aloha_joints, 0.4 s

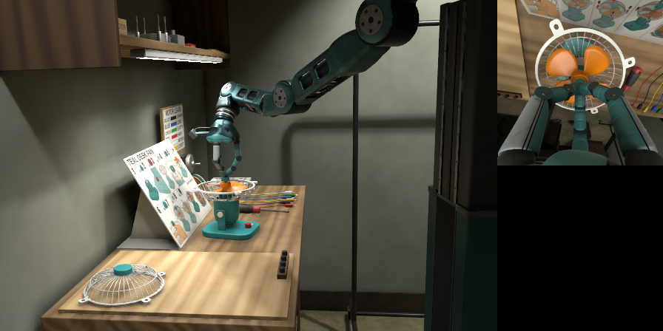R joints 51 55 43 39 -111 77, 465 -375 194, 0 0 -100, -46 -89 0, 0, tips 0 -9 151, 6 3 150, -8 5 150. Torso joints 817. Base. Camera 383 1102 495, 1 -98 -19, -100 0 -3
[0.893, 0.953, 0.759, 0.685, -1.945, 1.335, 0.00, 0.000, -0.009, 0.151, 0.006, 0.003, 0.150, -0.008, 0.005, 0.150, 0.817, 0.000, 0.000, 0.000]

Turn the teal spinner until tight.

[0.896, 0.741, 1.166, 0.660, -1.651, 2.013, 0.04, 0.000, -0.009, 0.151, 0.008, 0.004, 0.151, -0.008, 0.004, 0.151, 0.817, 0.000, 0.000, 0.000]
